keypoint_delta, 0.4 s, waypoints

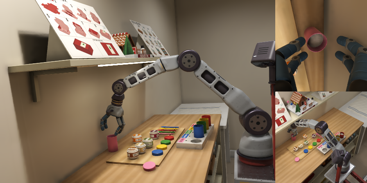R -178 346 1339, -30 94 13, -88 -33 34, 64, tips 18 -40 146, 18 40 147, -18 40 146, -18 -40 146. Base. Camera 467, -1 11 99, 100 9 0

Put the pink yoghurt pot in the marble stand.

R501511501493498501504501498t500504500i500496500m500496500r500504500
